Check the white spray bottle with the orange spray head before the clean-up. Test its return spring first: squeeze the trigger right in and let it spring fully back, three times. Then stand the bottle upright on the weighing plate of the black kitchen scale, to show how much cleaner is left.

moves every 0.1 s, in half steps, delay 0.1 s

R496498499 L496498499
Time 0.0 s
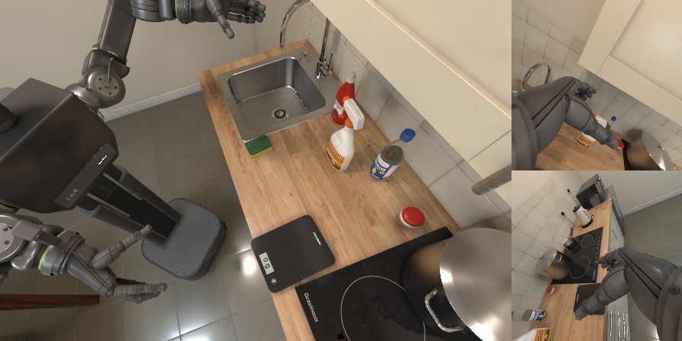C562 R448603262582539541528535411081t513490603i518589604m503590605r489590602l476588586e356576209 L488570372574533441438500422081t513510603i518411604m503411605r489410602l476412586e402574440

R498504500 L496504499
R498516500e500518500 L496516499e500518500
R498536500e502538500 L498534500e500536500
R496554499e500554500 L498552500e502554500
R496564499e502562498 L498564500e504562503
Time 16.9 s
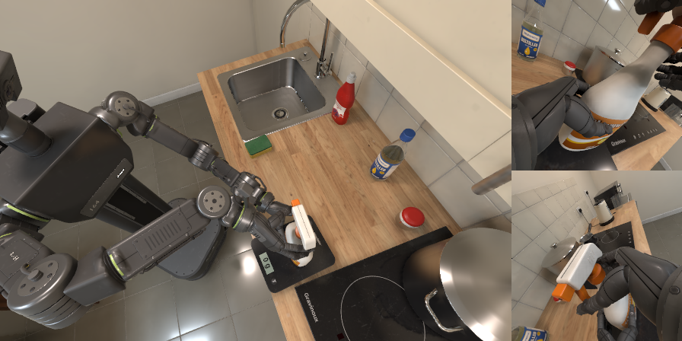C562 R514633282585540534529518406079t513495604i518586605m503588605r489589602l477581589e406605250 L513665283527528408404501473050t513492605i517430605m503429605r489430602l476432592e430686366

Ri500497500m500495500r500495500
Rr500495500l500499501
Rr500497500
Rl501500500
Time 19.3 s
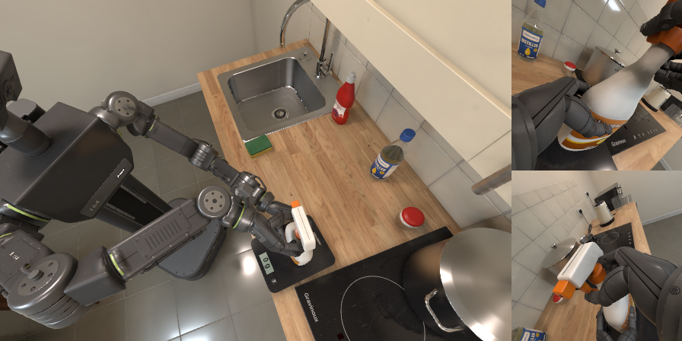C562 R514633282585540533529516406041t510516604i518568605m504570605r490572602l477562592e406605250 L513665283527528408404501473050t512492605i517430605m503429605r489429602l476432592e430686366

Ri500502500m500502500r500502500l500503500
Rt501504500i499500500m501500500r500501500l500504500
Rt501505500i499500500m500501500r500501500l500503500
Rt501497500i500505500m500506500r500506500l500511500
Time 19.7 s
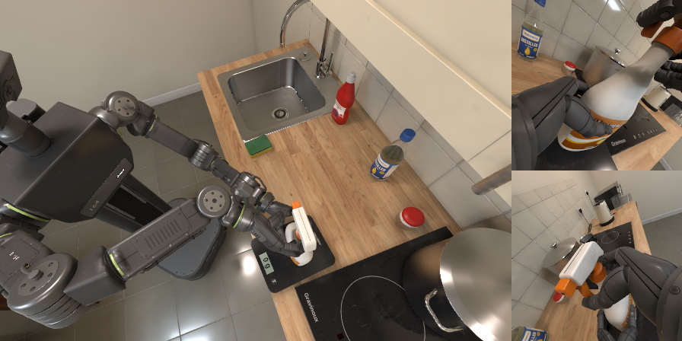C562 R514633282585540533529517406055t510506604i518573605m504575605r489576602l477565592e406605250 L513665283527528408404501473050t512492605i517430605m503429605r489429602l476432592e430686366

Rt502491500i500511500m500512500r500512500l500513499
Rt502489500i500511500m500514499r500514500l501511497
Rt502492500m500507500r500506500l500507497
Rt501498500i500499500m500499500r500499500l500504498
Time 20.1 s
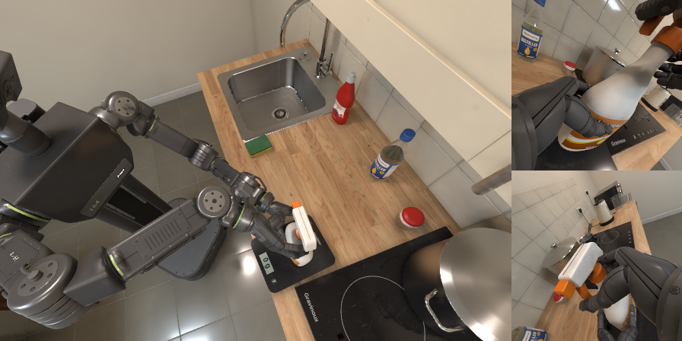C562 R514633282585540534529517406074t512498605i518584605m504586605r489588602l477578591e406605250 L513665283527528408404501473050t513492605i517430605m503429605r489430602l476432592e430686366

Rt500501500i500495500m500495500r500495500
Ri500496500m500494500r500495500
Rt500501500r500495500
hold
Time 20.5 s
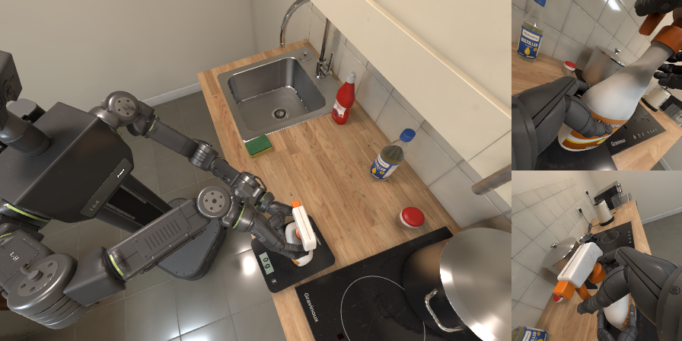C562 R514633282585540534529518406074t512496605i517582605m504584605r489586602l477579590e406605250 L513665283527528408404501473050t513492605i517430605m503429605r489430602l476432592e430686366

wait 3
Rt500505500i500495500m500495500r500494500l500493502
Rt500511500i500489500m500489500r500489500l500488502
Rt500511500i500489500m500488500r500488500l500488501
Rt500511500i500489500m499488500r500488500l499491499
